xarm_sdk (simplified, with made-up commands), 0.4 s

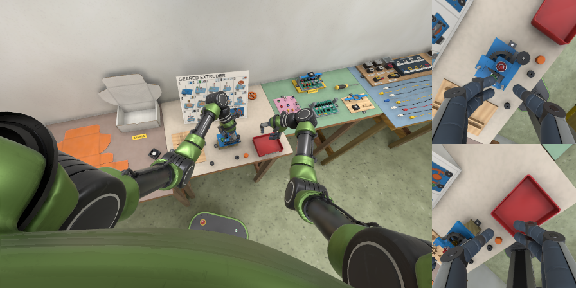R 624 -148 132, 4 21 -98, -21 -95 -21, 33, tips 0 -26 146, 12 24 147, -12 24 147. L 561 56 140, 5 -4 -100, -59 -80 0, 29, tips 0 24 146, 12 -23 147, -12 -23 147. Base. Head 13 63. Camera 97 13 964, 44 10 -89, 22 -98 0
right.set_servo_cartesian([624.3, -148.2, 131.8, -167.9, 0.1, -12.7])
right.set_gripper_position(223)
right.move_thumb(0.0, -26.0, 145.8)
right.move_index(11.5, 24.2, 146.7)
right.move_middle(-11.5, 24.4, 146.5)
left.set_servo_cartesian([561.0, 56.4, 139.8, 179.8, -3.7, -36.5])
left.set_gripper_position(198)
left.move_thumb(0.0, 23.7, 145.6)
left.move_index(11.5, -22.7, 146.7)
left.move_middle(-11.5, -22.8, 146.7)
base.move(0.0, 0.0, 0.0)
head.move(12.8, 63.3)

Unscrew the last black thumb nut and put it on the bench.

right.set_servo_cartesian([625.3, -149.7, 131.5, -167.7, -0.1, -13.0])
right.set_gripper_position(221)
right.move_middle(-11.5, 24.1, 146.4)
left.set_servo_cartesian([580.6, 5.6, 140.8, 182.1, -0.4, -55.1])
left.set_gripper_position(200)
left.move_thumb(0.0, 23.9, 145.6)
left.move_index(11.5, -23.1, 146.8)
left.move_middle(-11.5, -22.6, 146.8)
base.move(0.1, 0.1, 0.0)
